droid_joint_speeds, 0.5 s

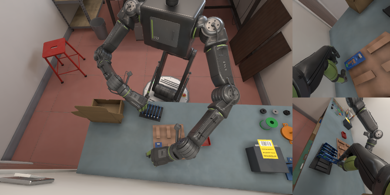R joints 57 22 -59 94 82 -66 -42, 461 49 95, 14 18 -97, -12 98 16, 0, tips 15 40 124, 17 52 126, 6 45 63, -10 43 56, -22 42 51. L joints 65 36 -60 58 89 -58 -53, 643 238 49, 15 5 -99, -50 87 -3, 29, tips 16 -16 107, 16 -77 108, 6 -43 74, -10 -40 66, -22 -39 59. Torso joints 370. Base. Camera 691 263 813, -37 -29 -88, -48 87 -8

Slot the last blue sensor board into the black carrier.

[-0.02, 0.00, -0.01, 0.00, -0.02, 0.01, -0.02, 1.00, 0.000, 0.000, 0.000, 0.000, 0.000, 0.000, 0.000, 0.000, 0.000, 0.000, 0.000, 0.000, 0.000, 0.000, 0.000, 0.00, 0.00, 0.00, 0.00, 0.00, 0.00, 0.00, 0.69, 0.000, 0.000, 0.000, 0.000, 0.000, 0.000, 0.000, 0.000, 0.000, 0.000, 0.000, 0.000, 0.000, 0.000, 0.000, 0.000, 0.000, 0.000, 0.000]
